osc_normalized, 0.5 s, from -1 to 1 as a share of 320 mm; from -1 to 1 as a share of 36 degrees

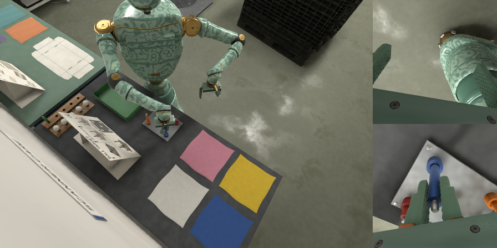R 537 18 110, 0 0 -100, 1 -100 0, 15. L 322 340 100, 0 0 -100, 0 -100 0, 110. Base. Camera 1107 8 1227, -46 11 -88, 16 99 4

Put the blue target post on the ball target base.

[-0.002, 0.002, -0.018, -0.014, 0.014, 0.000, 1.00, 0.000, 0.000, 0.000, 0.000, 0.000, 0.000, -1.00, 0.000, 0.000, 0.000]
